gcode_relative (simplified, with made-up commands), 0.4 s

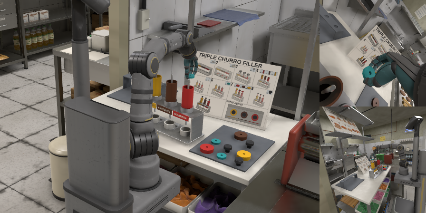R 531 111 253, 0 0 -100, 100 8 0, 32, tips 12 17 104, 20 61 105, 5 61 105. Base. Camera -981 -808 890, 74 53 -41, 59 -81 3

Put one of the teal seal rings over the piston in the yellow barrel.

G91 G1 X-38.1 Y74.8 Z40.8 A-0.1 B-0.1 C3.5 S16.8
